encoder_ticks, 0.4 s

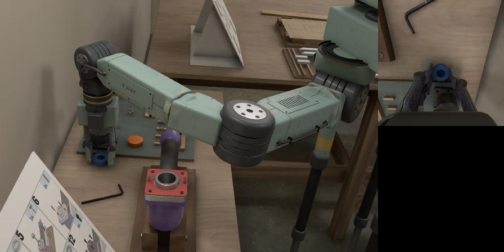R joints -31 96 85 92 84 94 49, 754 -140 26, 0 0 -100, 94 -34 0, 37. Torso joints 580. Camera 898 758 666, -32 -79 -52, -94 34 6
1690,3140,3018,3095,3002,3122,2603,37,580

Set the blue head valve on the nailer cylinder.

1690,3142,3016,3094,3000,3124,2603,29,581
